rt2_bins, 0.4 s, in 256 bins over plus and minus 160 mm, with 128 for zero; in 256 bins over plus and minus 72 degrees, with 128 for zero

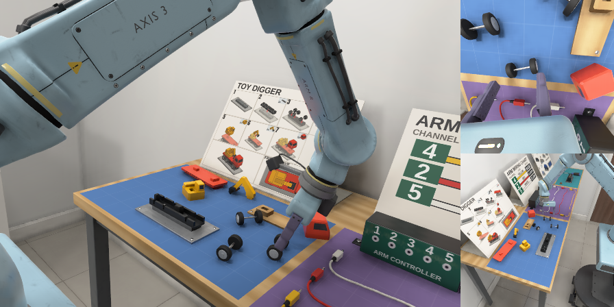R 567 -100 52, -9 33 -94, 97 25 0, 66. Camera 27 -361 372, 75 59 -30, 64 -77 7

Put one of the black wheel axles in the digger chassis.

0 128 130 128 127 128 128 20
